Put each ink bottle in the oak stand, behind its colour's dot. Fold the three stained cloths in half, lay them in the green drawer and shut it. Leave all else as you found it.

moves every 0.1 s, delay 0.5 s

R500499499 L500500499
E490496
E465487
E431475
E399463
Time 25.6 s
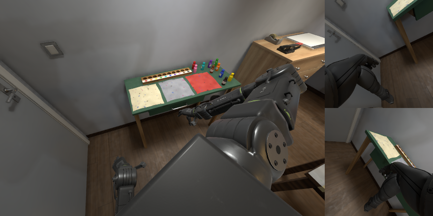C551 R538664361500600500433500574080t513490603i518589604m503590605r489590602l476588586e591559325 L453668291500600500567500426081t513510603i518411604m503410605r489410602l476412586e471626198 E457551

E380456
E378455
E394461
E426472
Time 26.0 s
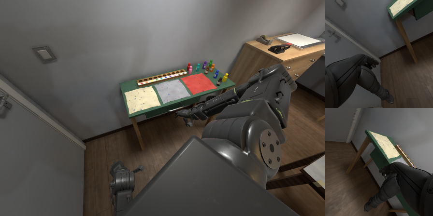C548 R523665364500600500425500566080t513490603i518589604m503590605r489590602l476588586e580559334 L446669285500600500575500434081t513510603i518411604m503410605r489410602l476412586e476627194 E451548

hold
hold
hold
hold
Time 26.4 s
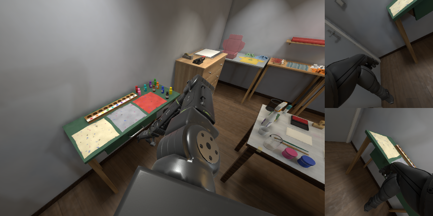C538 R458668357500600500402500522080t513490603i518589604m503590605r489590602l476588586e522563358 L429672251500600500598500478081t513510603i518411604m503410605r489410602l476412586e498630185 E422538

hold
hold
hold
hold
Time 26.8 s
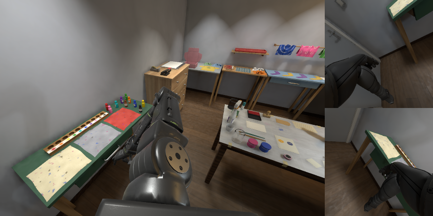C535 R440669349500600500400500508080t513490603i518589604m503590605r489590602l476588586e504564359 L426673240500600500600500492081t513510603i518411604m503410605r489410602l476412586e504631185 E414535

Ri501500500r500491501l500498501
Rm501500500r500464495l502480506
Ri502500500m502500500r502447473l505455497
Rr502458456l506449473
Rr502481463l503469461
Rl502491469
Rl500500489
Rt500501500i500499500m500499500r500501496l501500496
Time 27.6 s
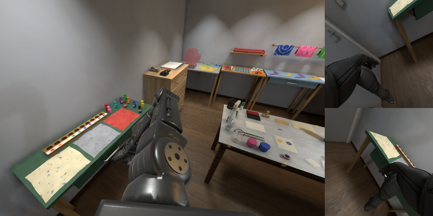C535 R440669349500600500400500508080t513490603i519589604m504590605r489552595l478564591e504564359 L426673240500600500600500492081t513510603i518411604m503410605r489410602l476412586e504631185 E414535

R502498498500501500500r500501497e492494501 L501497494
R504495499500502500500t500503501i500499501m500497500e478482503 L502495486
R507489500500504500500i500498501m500497500e469470502 L502491473e503499491
R509482501500506500500t500503501i500497501m500499500 L503487460e510499471
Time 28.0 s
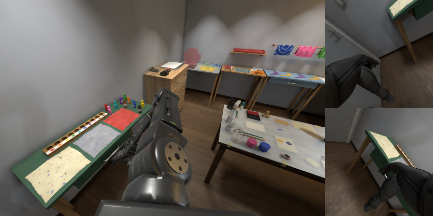C535 R440669349500600500400500508080t513489603i520589604m505590605r491533558l482532552e504564359 L426673240500600500600500492081t513510603i518411604m503410605r489410602l476412586e504631185 E414535

R512477502500508500500t500504501i500495501m500496500 L504483449e511498461
R515475503500509500500t500512502i500495501m500495500r500500499l500501499 L506480442
R516474503500509500500t500502500i500499500m500498500r501500500 L506479439
R516474503500510500500t500502500i500499500m500499500r501500500 L506479438
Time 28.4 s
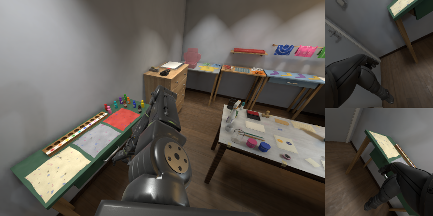C535 R441668349500600500400500510080t513492604i520587605m505587605r492534556l482532551e498559359 L427672236500600500600500492081t513510603i518411604m503410605r489410602l476412586e505631182 E414535

R516474503500510500500t500509501i500495501m500493500r500500499l500500499 L505479438
R516474503501510500500t500500499i500499499m500497500r499500500l500499500 L505479438
R516474503501510500500t500500499i500495499m500495500 L505479437
R516474503500510499500t500498499i500499499m500495500l500500501e503472492 L505479437e510471444
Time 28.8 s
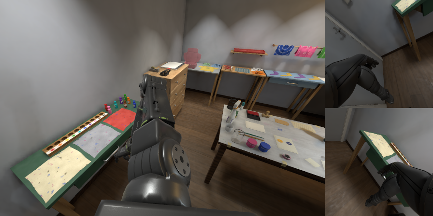C535 R446660350500600500402500520070t513500606i520582606m505583605r492534555l482533550e490546359 L428665217500600500600500492081t513510603i518411604m503410605r489410602l476412586e510629167 E414535

R516474503500510499500t500502500i500496500e510473493 L505479437
R515474503500509500500t500504500i500495500m500495500e514474493 L505479438
R515475502500509500500t500508500m500495500e514476492 L505480441
R514478502500508500500t500503500i500495500m500495500e515478492 L505482446
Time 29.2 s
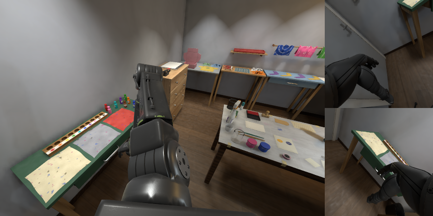C535 R451650352499600500405499532064t513501605i520579606m505579605r492534555l482533550e487535356 L430658196500600500600500492081t513510603i518411604m503410605r489410602l476412586e514623150 E414535

R511482502500507500500t500503500i500495500m500496500e514483493 L504485456
R508486501500505500500t500503500e512488495 L502489467
R505491501e508492497 L501493480
Rt500503500e504496499 L501496490
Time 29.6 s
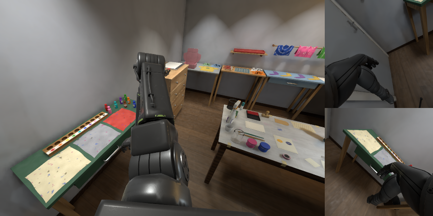C535 R456641353499600500409499542054t513505605i520573605m505572605r491534555l482533550e491526354 L431651174500600500600500492081t513510603i518411604m503410605r489410602l476412586e517610131 E414535

Rt500509499i500494500m500494499r500500499l500500499
Rt500501500i500499500m500499500r501500500l501500500 L500500499500500500500
Rm500501500r500500501
Rt500497500r500500501
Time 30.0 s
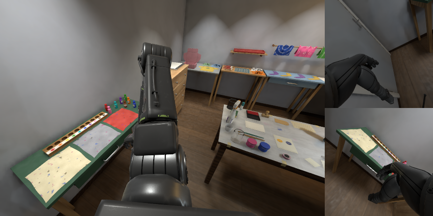C535 R459636354499600500413500549046t513509605i520568605m505568605r491534555l482533550e496521352 L432646161500600500600500492081t513510603i518411604m503410605r489410602l476412586e520599122 E414535

hold
hold
hold
L501500499
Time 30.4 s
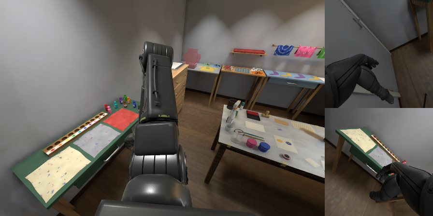C535 R460636354500600500413500549041t513512605i520566605m505566605r492534555l483533550e496520352 L432646160500600500600500492081t513510603i518411604m503410605r489410602l476412586e521598122 E414535

hold
hold
L501500499
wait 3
B502496499
B506490498
B510483497
B514477495
B518471493
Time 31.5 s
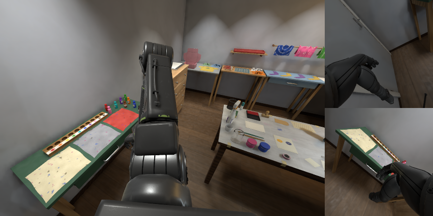C535 R460636354500600500413500549043t513511605i520567605m505567605r492534556l483533550e496520352 L432646160500600500600500492081t513510603i518411604m503410605r489410602l476412586e521598122 E414535

B521465492
B524459492
B527454491
B530450489
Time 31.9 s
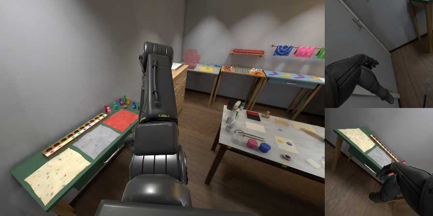C535 R459636354499600500413499549043t513511605i520567605m505567605r492534556l483533550e495521355 L432646161500600500600500492081t513510603i518411604m503410605r489410602l476412586e519598124 E414535

B532446488
B533443488
B535440488
B536438487
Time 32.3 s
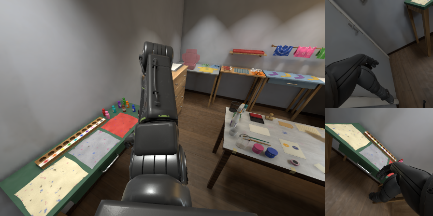C535 R460636354500600500413499549043t513511605i520567605m505567605r492534556l483533550e495521356 L432646160500600500600500492081t513510603i518411604m503410605r489410602l476412586e519598125 E414535

B537437486
B537437486
B537437487
B537438487
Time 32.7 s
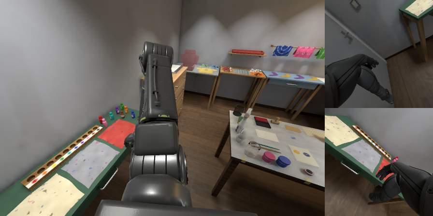C535 R460636354500600500413500549043t513511605i520567605m505567605r492534556l483533550e495521356 L432646160500600500600500492081t513510603i518411604m503410605r489410602l476412586e519598125 E414535

B536439487
B534442488
B532445489
B530449489
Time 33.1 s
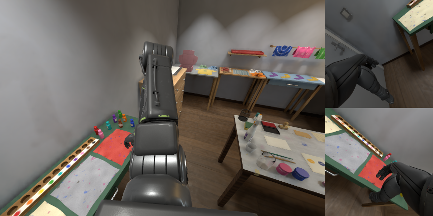C535 R460636354500600500413500549043t513511605i520567605m505567605r492534556l483533550e495520355 L432646160500600500600500492081t513510603i518411604m503410605r489410602l476412586e519598125 E414535

B528453490
B525458491
B522463492
B518469493
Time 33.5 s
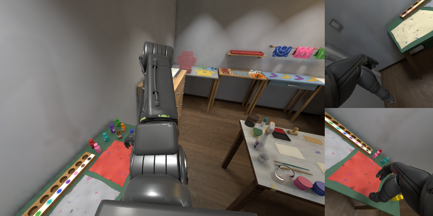C535 R460636354500600500413500549043t513511605i520567605m505567605r492534556l483533550e495520354 L432646160500600500600500492081t513510603i518411604m503410605r489410602l476412586e520598124 E414535

B515476495
B511482496
B507488497
hold
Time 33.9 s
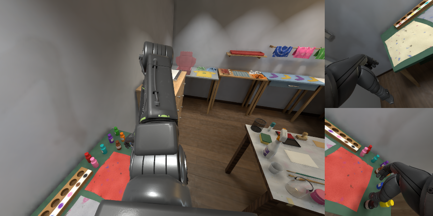C535 R460636353500600500413500549043t513511605i520567605m505567605r492534556l483533550e496520353 L432646160500600500600500492081t513510603i518411604m503410605r489410602l476412586e520598123 E414535

hold
hold
hold
hold
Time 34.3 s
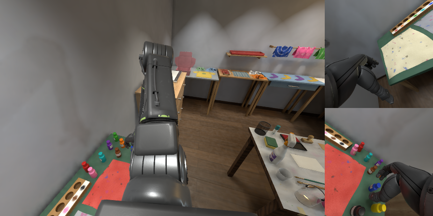C535 R460636353500600500413500549043t513511605i520567605m505567605r492534556l483533550e496520351 L432646160500600500600500492081t513510603i518411604m503410605r489410602l476412586e521597121 E414535

hold
E506503
E526510
E558520
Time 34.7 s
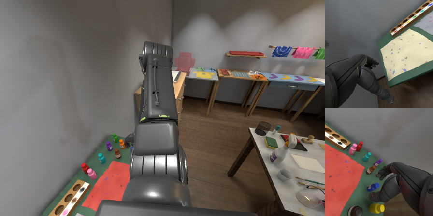C535 R460636354500600500413500549043t513511605i520567605m505567605r492534556l483533550e496521352 L432646160500600500600500492081t513510603i518411604m503410605r489410602l476412586e521598122 E414535

E593532
E621542
E638548
E641549
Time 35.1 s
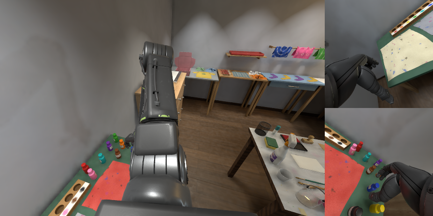C535 R461636354500600500413500550043t513511605i520567605m505567605r492534556l483533550e498520352 L431646161500600500600500491081t513510603i518411604m503410605r489410602l476412586e520598121 E415535

E629544
E604536
E568523
hold
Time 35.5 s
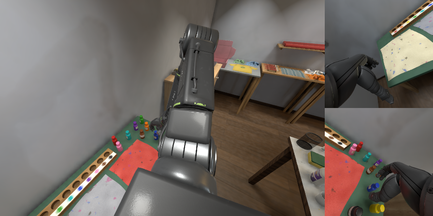C543 R511633361500600500439500579043t513511605i520567605m505567605r492534556l483533550e543518345 L410643194500600500589500454081t513510603i518411604m503410605r489410602l476412586e477595124 E437543

hold
hold
hold
hold
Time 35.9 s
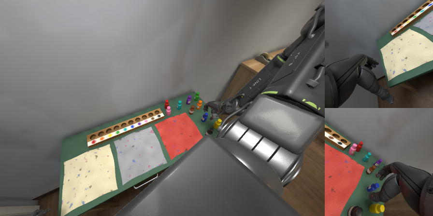C553 R574630341500600500487500599043t513511605i520567605m505567605r492534556l483533550e595515310 L403640247500600500553500415081t513510603i518411604m503410605r489410602l476412586e425592153 E467553

hold
hold
R500500501
R499502508502499499500e504506499
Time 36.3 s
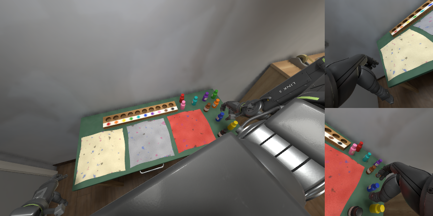C555 R583630335500600500495500600043t513511605i520567605m505567605r492534556l483533550e601514303 L404640255500600500546500411081t513510603i518411604m503410605r489410602l476412586e419592159 E472555

R498506519505499497500e510515498
R497509531508499496500e516526496
R495512543510499494500e520537496
R491514554511499493500e521549497
R486515561510500492500e519559499
R479515564508501492500e513567503
R471514564504501493500e506571508
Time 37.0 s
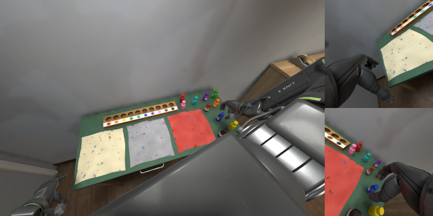C555 R583631339502600504494497600043t513511605i520567605m505567605r492534556l483533550e603519302 L404640255500600500546500411081t513510603i518411604m503410605r489410602l476412586e419592159 E472555

R461513560499500495500e496574512
R452510554495498499500
R443506547492495503500
R437501539490491506500
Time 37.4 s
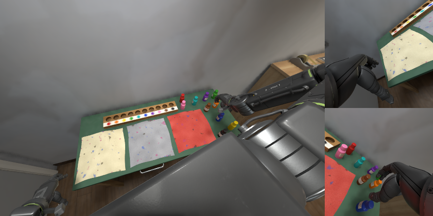C555 R580636358510598515492485599043t513511605i520567605m505567605r492534556l483533550e610538302 L404640255500600500546500411081t513510603i518411604m503410605r489410602l476412586e419592159 E472555

R436497531490488508500e468549520
R440493523492487508500e469539517
R449492516494488508500e473530514
R463492510496491506500e480519510
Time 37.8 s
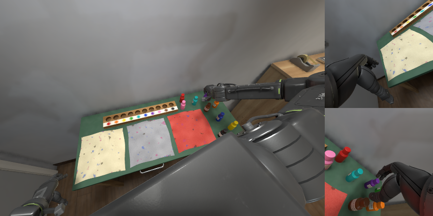C555 R567641379515598513491488599043t513511605i520567605m505567605r492534556l483533550e607562306 L404640255500600500546500411081t513510603i518411604m503410605r489410602l476412586e419592159 E472555

R478495504498495504500
R491497501
R497499499500499501500
hold
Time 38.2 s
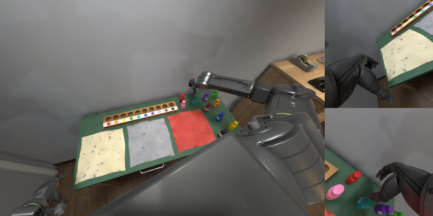C555 R545641389505600502479499598043t513511605i520567605m505567605r492534556l483533550e596577313 L404640255500600500546500411081t513510603i518411604m503410605r489410602l476412586e419592159 E472555

hold
hold
hold
hold
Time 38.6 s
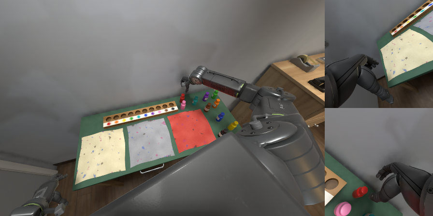C555 R537639392501600500473500596043t513511605i520567605m505567605r492534556l483533550e593580314 L404640255500600500546500411081t513510603i518411604m503410605r489410602l476412586e419592159 E472555

R501498498
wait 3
R500508498t500501500m500499500
R500517497m501500500
R501526496t500507500i500497500m500498500r500500499l500500499
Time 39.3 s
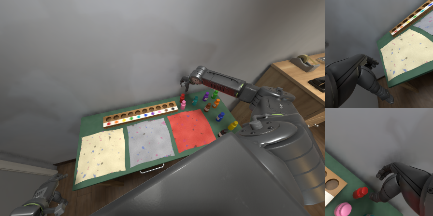C555 R537639392500600500472500596043t513511605i520567605m505567605r492534556l483533550e593580314 L404640255500600500546500411081t513510603i518411604m503410605r489410602l476412586e419592159 E472555

R501529496t500502500i500498500l499500500
R501527496t500508499i500496500m500496500l500500499
R500523497t500499500i500499500m500498500l500500501
R500519498
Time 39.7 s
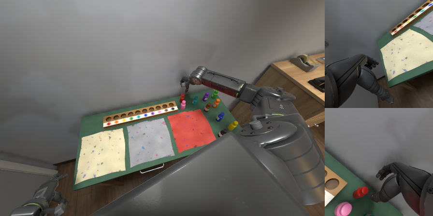C555 R537641391500600500472500596043t513512604i520567605m505567605r492534556l483533550e593581314 L404640255500600500546500411081t513510603i518411604m503410605r489410602l476412586e419592159 E472555

R500517498r500500501
hold
R500505499
hold
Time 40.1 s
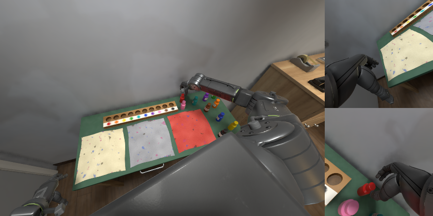C555 R538651390500600500472500596033t513518604i520564605m505564605r492534555l482533550e591585313 L404640255500600500546500411081t513510603i518411604m503410605r489410602l476412586e419592159 E472555

Rl500500499
hold
Rt500503500i500497500m500497500
Rt500505500i500495500m500495500
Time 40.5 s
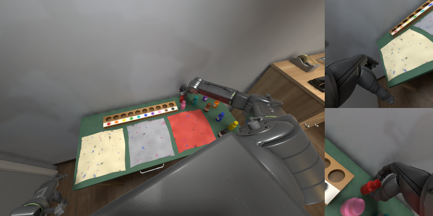C555 R537656390500600500472500596037t513514605i520564605m505564605r492534556l482533551e589587313 L404640255500600500546500411081t513510603i518411604m503410605r489410602l476412586e419592159 E472555

Rt500505500i500495500
Rt500505500i500495500m500495500
Rt500504500i500495500m500495500
Rt500504500i500495500m500495500
Rt500505500i500495500m500495500
Rt500505500i500495500m500495500
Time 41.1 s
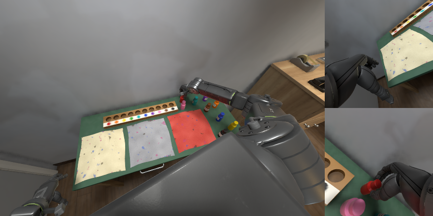C555 R537656390500600500472500596029t513518605i520560605m505560605r492534556l482533550e589587313 L404640255500600500546500411081t513510603i518411604m503410605r489410602l476412586e419592159 E472555

Rt500500499i500499500m500495500
Rt500506498i500497499m500498499r500500499
Rt501513497i499495498m500497498r500500498l500500498
Rt501513497r500500497l501500498
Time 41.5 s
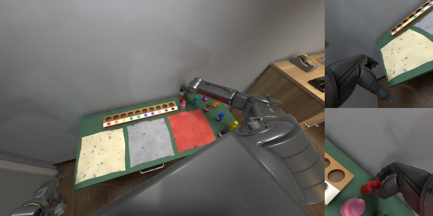C555 R537656390500600500472500596019t513523605i520554606m505554605r492534556l482533550e589587313 L404640255500600500546500411081t513510603i518411604m503410605r489410602l476412586e419592159 E472555

Rm500496498
Rt501510497i499494498r500500498l501501498
Rr500500498
Rt501511497r500500498l500500498
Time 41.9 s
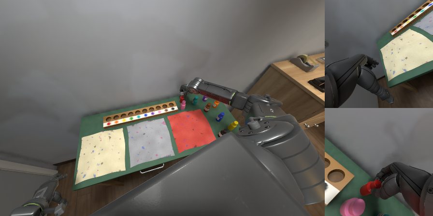C555 R537656390500600500472500596017t513523604i520553605m505552605r492534555l482533549e589587313 L404640255500600500546500411081t513510603i518411604m503410605r489410602l476412586e419592159 E472555

Rr500500498l500500498
Rm500495498r500500498
R500497499t501512497i499493498r500500498l500500498
R500490499501500501500r500501498
R500480499l500501499
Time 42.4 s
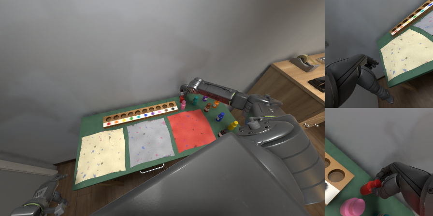C555 R537656390500600500472500596016t513524604i520553605m505553605r492534552l483534546e589587313 L404640255500600500546500411081t513510603i518411604m503410605r489410602l476412586e419592159 E472555

R499468498t502513496l500501499
R494461496m499494497r500501499
R481462492500499500500l500501499
R466470487500497500500t502514496i499492498
R451481483500496500500r499501499
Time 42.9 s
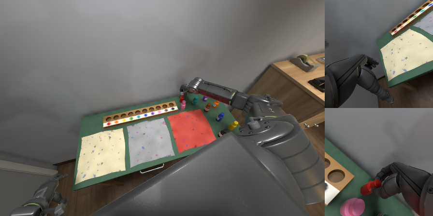C555 R537654390500600500472500596016t513524604i520553605m506553605r492534549l482534544e591586313 L404640255500600500546500411081t513510603i518411604m503410605r489410602l476412586e419592159 E472555

R442491480500495500500
R437496479500495500500t501514496e469520511
R436498478500495500500e465520511
R437499478500495500500e462519511
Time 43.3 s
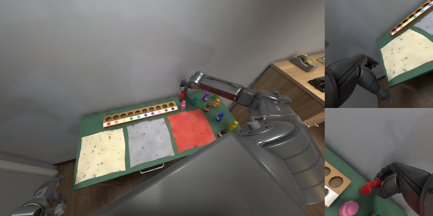C555 R534642389500600501472499596015t513525604i520553605m505552605r492535548l482535543e592583314 L404640255500600500546500411081t513510603i518411604m503410605r489410602l476412586e419592159 E472555

R437499477500495501500
R437499477500494501500
R436499478500494501500
R437499478500495500500
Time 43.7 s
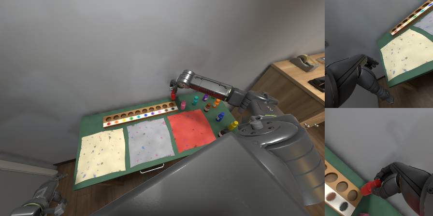C555 R514639382500600501466499594015t513525604i520553606m505552604r491536547l482535543e582589317 L404640255500600500546500411081t513510603i518411604m503410605r489410602l476412586e419592159 E472555

R437499478500495500500
R437498478500495500500
R437499478500495500500e447505502
R438499478500495501500e447501500
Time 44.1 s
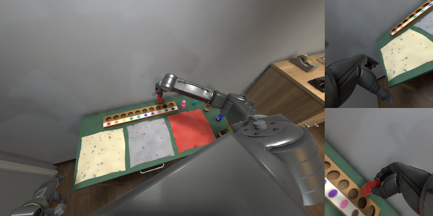C555 R491638375499600501460499592015t513525604i520553606m505552604r491536547l482535543e567596320 L404640255500600500546500411081t513510603i518411604m503410605r489410602l476412586e419592159 E472555

R438499478501494501500
R438499477500494501500
R438498478500495500500
R437498478500495500500
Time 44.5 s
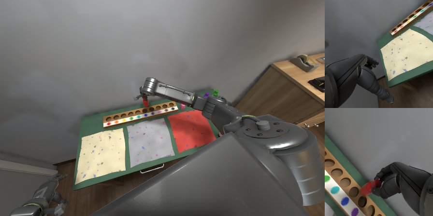C555 R469638368500600500455500589015t513525604i520553606m505552604r491536547l482535543e549600322 L404640255500600500546500411081t513510603i518411604m503410605r489410602l476412586e419592159 E472555

R438499479501495501500
R443501479501494501500
R449504481501495501500e452481488
R460509485500496500500e459479490
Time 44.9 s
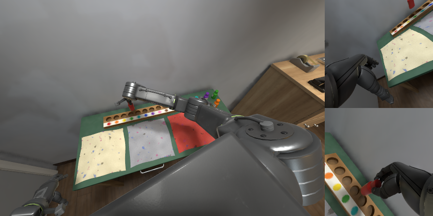C555 R446639361500600500449500586015t513525604i520553606m505552604r491536547l482535543e530599320 L404640255500600500546500411081t513510603i518411604m503410605r489410602l476412586e420592159 E472555

R470514490e466481491
R483518494500499501500e477487493
R493518498e487492495
R500512500e494496498
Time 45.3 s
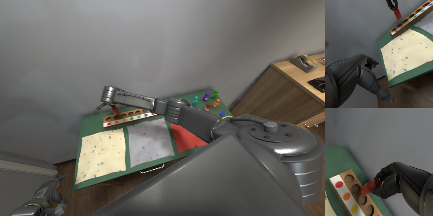C555 R425639353500600500443500582015t513525604i520553606m505552604r491536547l482535543e510595315 L405640255500600500546500411081t513510603i518411604m503410605r489410602l476412586e420592159 E472555

R502506500e497498500
Re498499500
Ri498491497m500495499
hold
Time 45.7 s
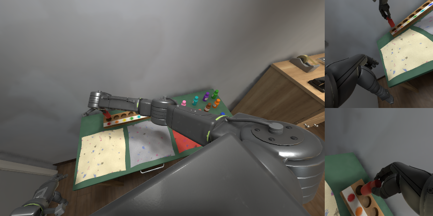C555 R414644350500600500441500581015t513525604i520553606m505552604r491536547l482535543e501589313 L405640255500600500546500411081t513510603i518411604m503410605r489410602l476412586e420592159 E472555

hold
hold
hold
R503499500
